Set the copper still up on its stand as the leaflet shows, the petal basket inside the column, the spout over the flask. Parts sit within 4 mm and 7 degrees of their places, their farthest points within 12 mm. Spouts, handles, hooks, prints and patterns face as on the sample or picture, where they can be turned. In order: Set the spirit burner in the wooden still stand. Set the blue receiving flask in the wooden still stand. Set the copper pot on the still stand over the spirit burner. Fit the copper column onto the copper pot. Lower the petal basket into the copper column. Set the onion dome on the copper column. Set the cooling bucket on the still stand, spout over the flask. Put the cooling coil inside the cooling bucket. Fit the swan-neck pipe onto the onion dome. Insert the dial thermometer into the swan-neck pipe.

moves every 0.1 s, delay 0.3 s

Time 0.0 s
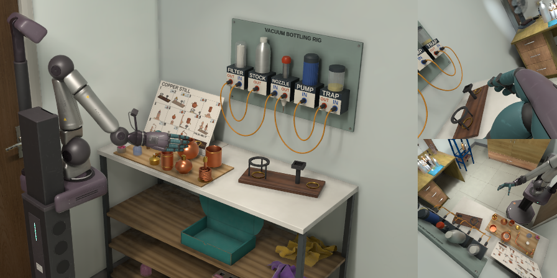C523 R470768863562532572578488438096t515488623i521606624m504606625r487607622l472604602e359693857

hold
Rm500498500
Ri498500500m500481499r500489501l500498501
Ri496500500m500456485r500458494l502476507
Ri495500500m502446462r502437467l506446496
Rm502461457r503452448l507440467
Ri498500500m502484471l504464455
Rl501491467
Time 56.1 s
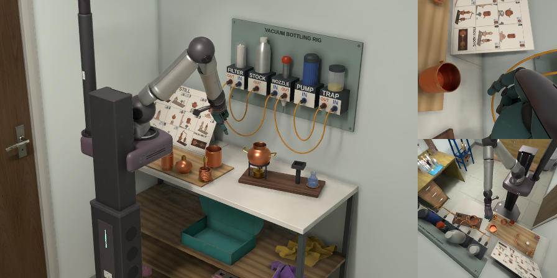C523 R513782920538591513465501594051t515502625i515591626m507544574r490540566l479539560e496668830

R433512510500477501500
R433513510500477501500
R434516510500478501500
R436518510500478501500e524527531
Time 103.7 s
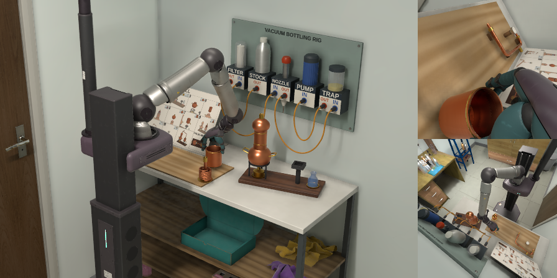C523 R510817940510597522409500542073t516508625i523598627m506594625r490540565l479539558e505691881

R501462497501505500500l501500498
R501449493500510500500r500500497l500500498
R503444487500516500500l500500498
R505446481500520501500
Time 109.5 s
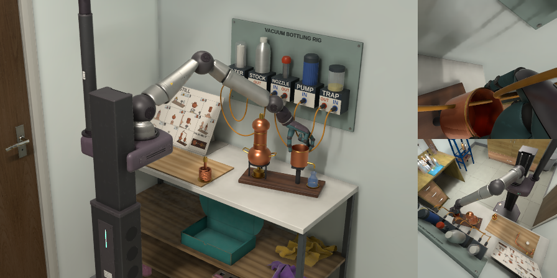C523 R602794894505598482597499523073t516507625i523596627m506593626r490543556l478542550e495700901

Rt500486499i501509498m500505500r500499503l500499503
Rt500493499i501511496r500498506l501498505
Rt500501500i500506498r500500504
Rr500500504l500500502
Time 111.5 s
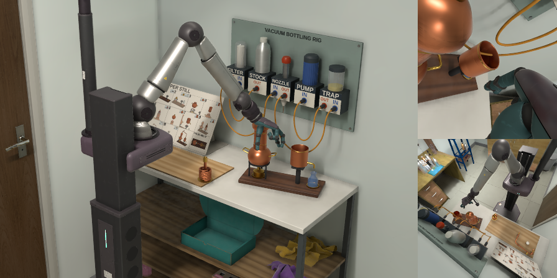C523 R561784876511596475593499538090t515493624i524597627m506601626r490541566l479539559e484660865

R430508518496492499500e483492504
R434508526496492499500e485495515
R437509533496492498500e487498523
R439510537496492498500e489502529
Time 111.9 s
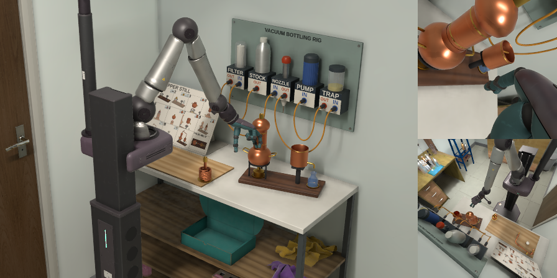C523 R541786878515595472589499546090t515493624i524597627m506601626r490541566l479539559e479656859

R441511539496492498500e490506534
R442513540497492498500
R445516539497493499500
R452520533498495499500
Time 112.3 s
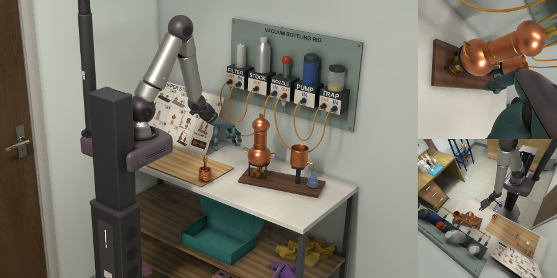C523 R518789891521593469584499554090t515493624i524597627m506601626r490541566l479539559e474655868

R463523526498496499500
R477524516
R488522508
R495515502
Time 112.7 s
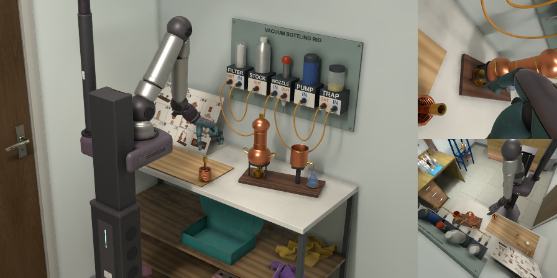C523 R502795903525591468580500560090t515493624i524597627m506601626r490541566l479539559e474661881

hold
hold
hold
hold
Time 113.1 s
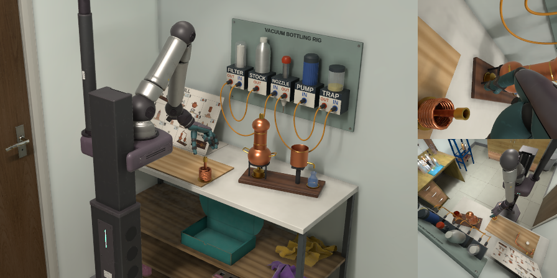C523 R499801905525591467579500561090t515493624i524597627m506601626r490541566l479539559e476666887

hold
hold
R501500498
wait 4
R500505499t500513500i500496498m500489499
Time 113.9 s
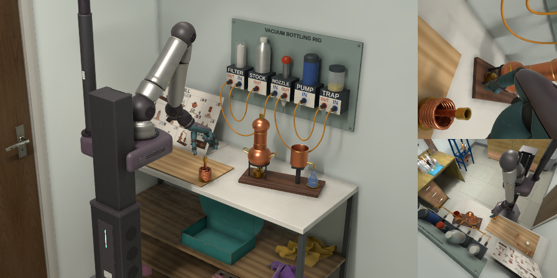C523 R499801905525591468579500561090t515493624i524597627m506601626r490541566l479539559e477667888

R500511499
R501519499500501500500t500512500i500495498m500489500
R501524500t499512500i500491499m501488500
R501523500501501501500t499513500i500488500m501488500
R500518499t500511500i500487500m500488500
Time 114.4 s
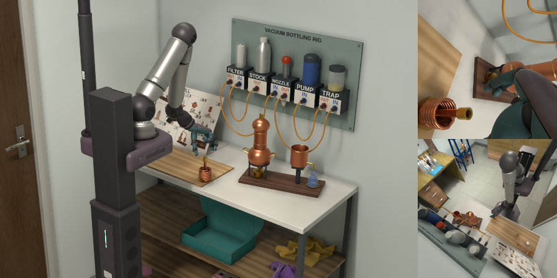C523 R499803905525591467579500561071t516505624i523592626m506591625r490541566l479539559e479670890

R500511498t500502500i500488500m500495500
R500505499500500500500t500502500i500495500m500495500
R500502499t500502500i500496500
Rt500499500i501500500m499500500
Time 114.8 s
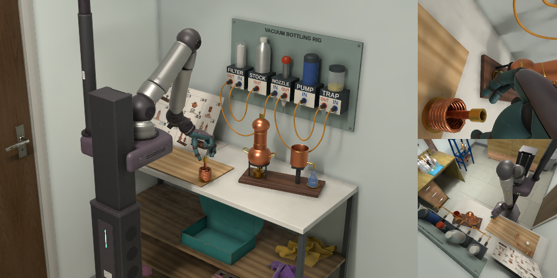C523 R500811905524592468580500560043t515519624i524578625m506576625r490541566l479539559e483676894

Rt501506499i500496500m500497499r500500499
Rt500501500i499500500m500499500r500499500
Rt500505500i499498500m500497500r500500499l500500499
Ri500495500m500496500r500500501l500500501
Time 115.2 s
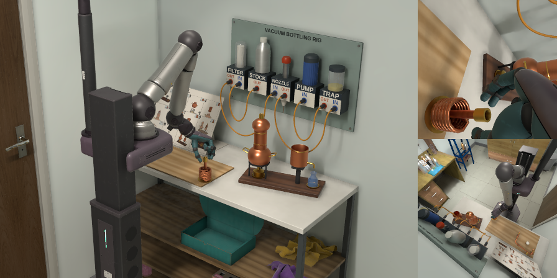C523 R500812905524591467580500560039t515519624i524573625m506574625r490541566l479539559e483677895

Rt500504500i501496500m500496500l500500501
Rt500504500i501495500m500496500
Rt500504500i500495500m500496500
Rt500504500i500495500m500496500
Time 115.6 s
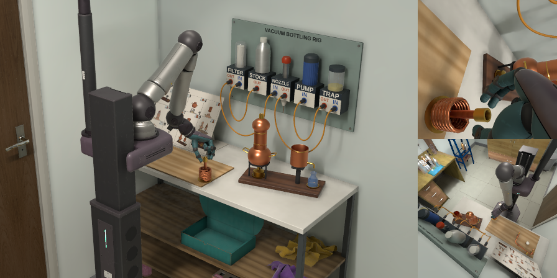C523 R500812905524591467580500560030t515524624i523569625m506569625r490540566l479539560e483677895

Rt500504500i500495500m500496500
Rt500504500i500495500m500496500
Rt500502500i500495500m500496500
Rt500499500i500499500m500496500
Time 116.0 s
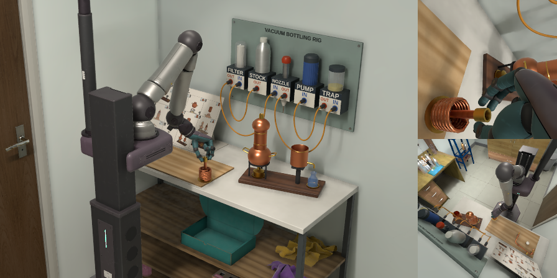C523 R500812905524591467580500560020t515529624i524563625m506564625r490540567l479539560e483677895

Rm500496501
Rm500495500
Rt500506499i499496499m500499499r500500499l500500499
Rt501512497i499494498m500498497r500500497l500500497
